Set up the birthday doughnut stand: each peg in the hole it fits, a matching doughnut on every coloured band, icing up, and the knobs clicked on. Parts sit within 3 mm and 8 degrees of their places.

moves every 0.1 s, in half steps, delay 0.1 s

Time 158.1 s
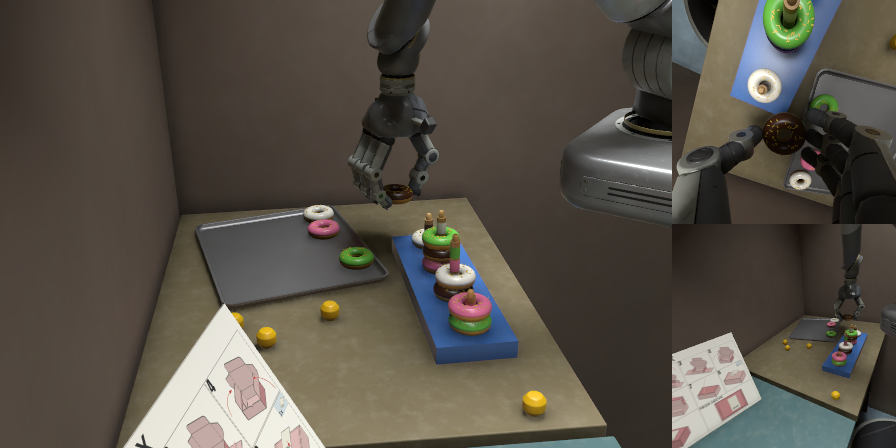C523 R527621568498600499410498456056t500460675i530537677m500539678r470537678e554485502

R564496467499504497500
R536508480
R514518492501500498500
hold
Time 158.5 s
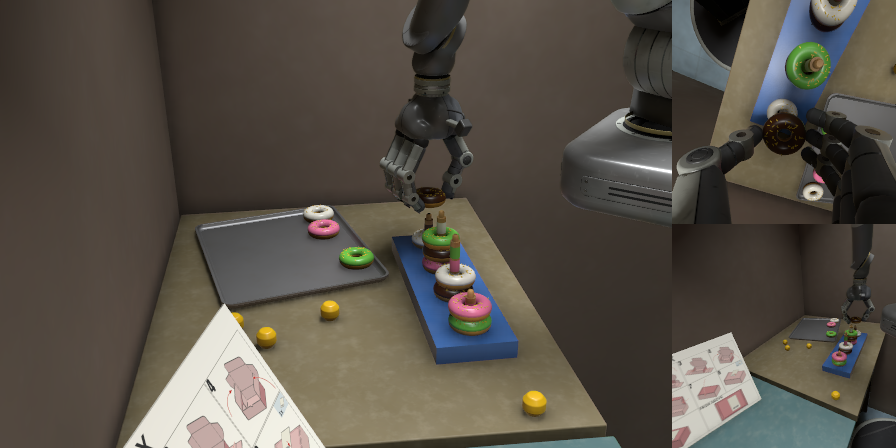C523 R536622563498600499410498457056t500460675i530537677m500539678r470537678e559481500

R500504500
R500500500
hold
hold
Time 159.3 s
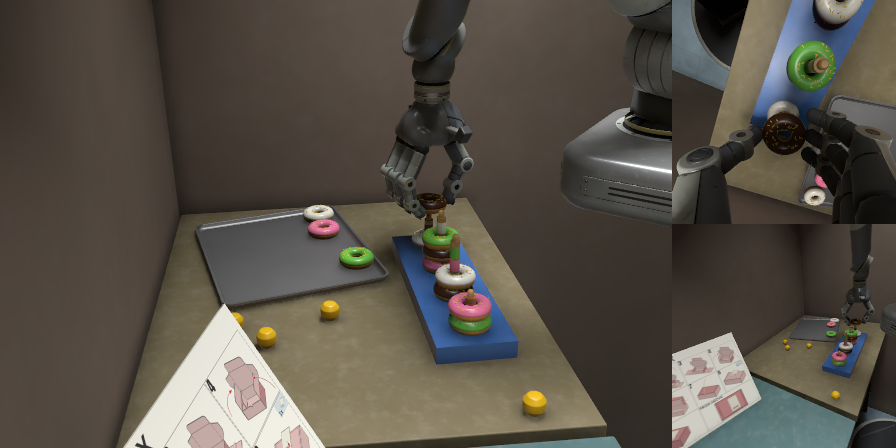C523 R536625563499600499410499457056t500460675i530537677m500539678r470537678e557482500

R502546501
R500542500
R500530500
R500516500
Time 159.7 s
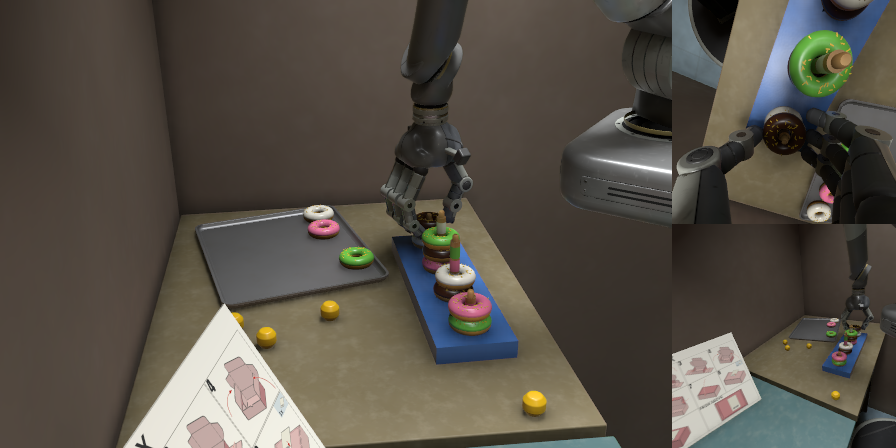C523 R536634563500600500410500457056t500460675i530537677m500539678r470537678e550488502

R500508500t500502500m500497500
Rt500501500m500499500
Rt500499500i500501500m500501500r500501500
Rt500498500i500503500m500502500r500503500
Rt500496500i500504500m500504500r500504500
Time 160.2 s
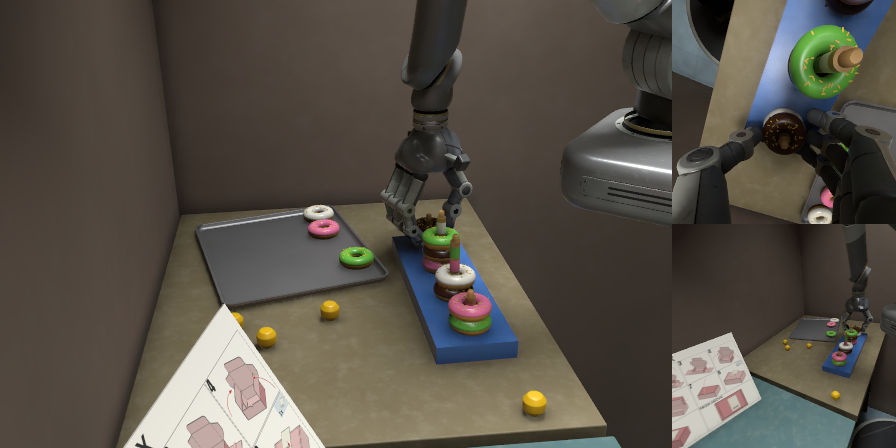C523 R536636563500600500410500457058t500459675i530538677m500540678r470537678e548489503

Rt500495500i500505500m500505500r500505500
Rt500494500i500506500m500505500r500507500
Rm500503500
Rm500501500
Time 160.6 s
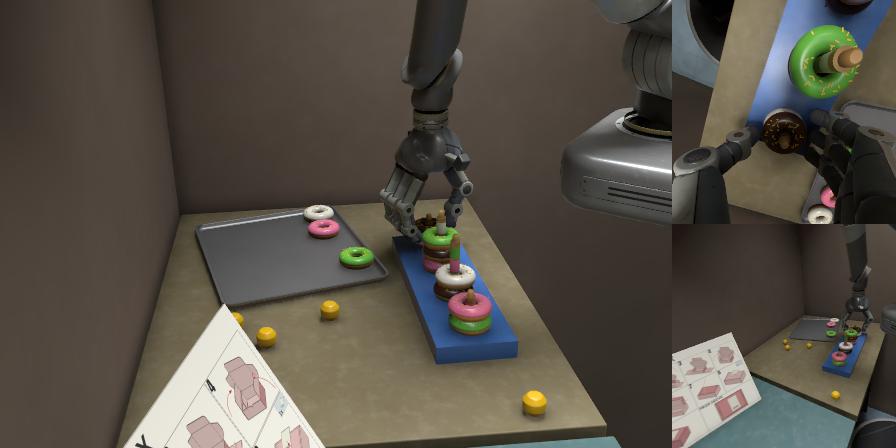C523 R536636563500600500410500457066t500455675i530542677m500545678r470542678e548489503

hold
hold
hold
R500490500
R499478502
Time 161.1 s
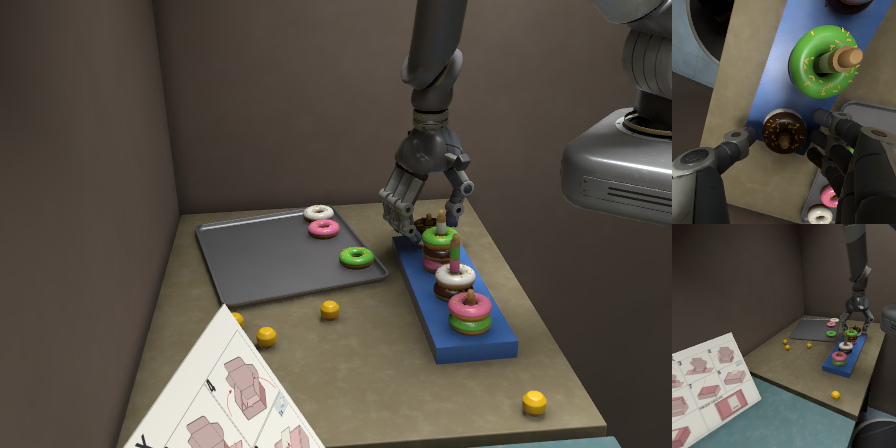C523 R536636563500600500410500457070t500453675i530545677m500546678r470545678e548489503

R490472509
R475472520
R452480541500498500500
R437490557500496500500
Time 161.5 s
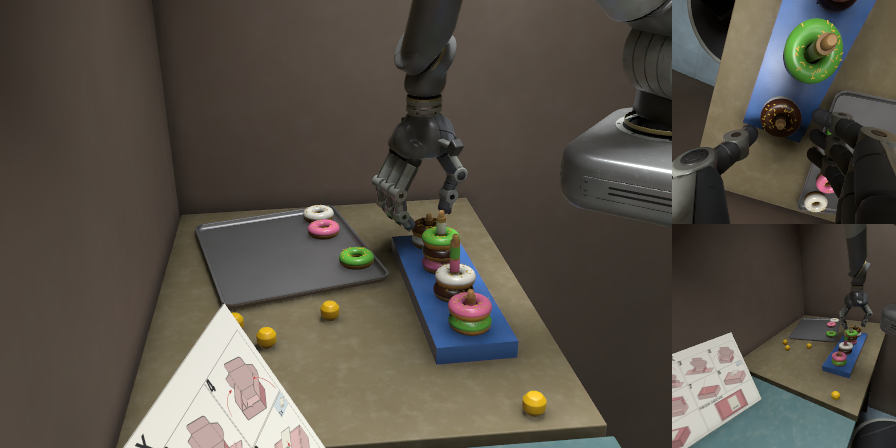C523 R530629568500600500410499457070t500453675i530545677m500546678r470545678e549488504

R428498564500496500500
R424504567
R424510567499496502500
R424512567
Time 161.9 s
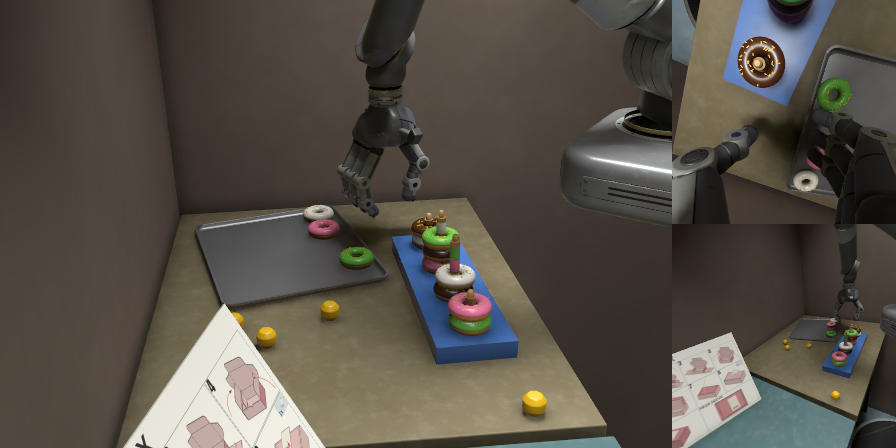C523 R514630583500600499411500454070t500453675i530545677m500546678r470545678e540498512

R424512567501496503500
R424512567
R424514567501496503500
R425516565501496503500
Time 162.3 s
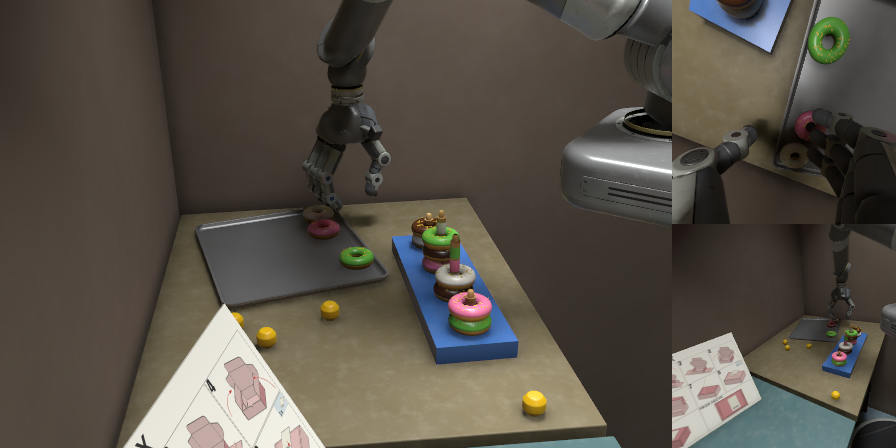C523 R497633598500600499412500452070t500453675i530545677m500546678r470545678e532509524

R434516558501496503500
R445518547
R464518531
R481516516
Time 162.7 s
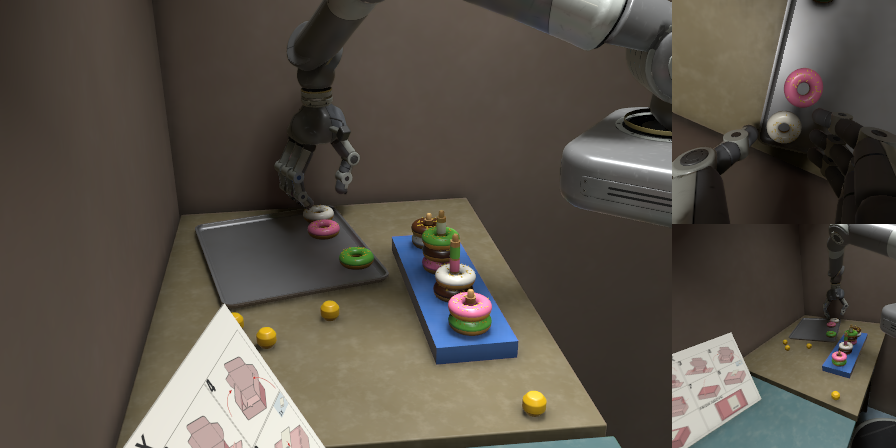C523 R486636608500600500413500450070t500453675i530545677m500546678r470545678e529518532

R493508506
hold
R500500500
hold
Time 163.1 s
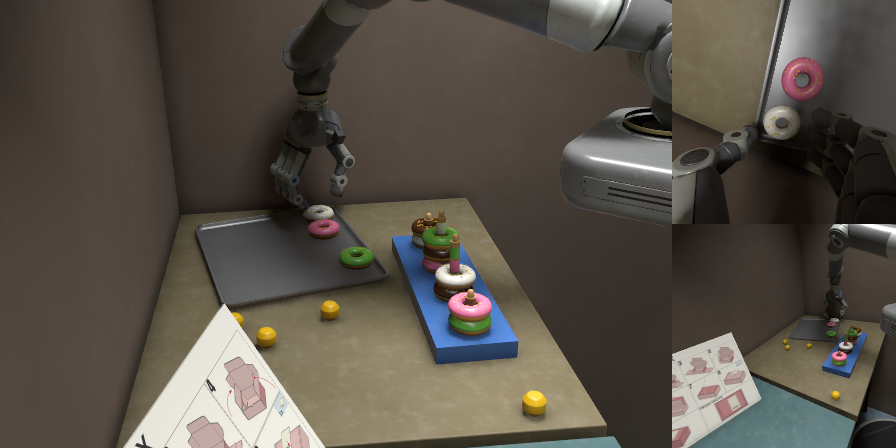C523 R484638610499600500413499450070t500453675i530545677m500546678r470545678e528521535

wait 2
R500506500
R500512500
R500522500501498498500
R500530500
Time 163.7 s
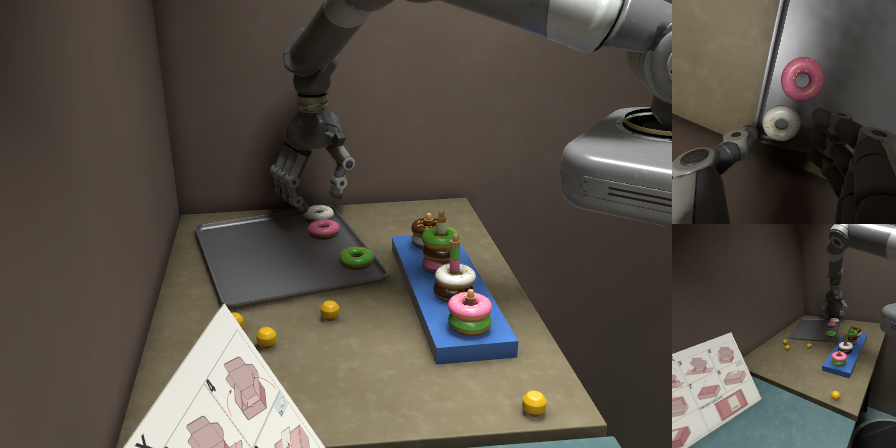C523 R484639610499600500413499450070t500453675i530545677m500546678r470545678e528522535

R500526500
R497516501
R493508497
R485502490
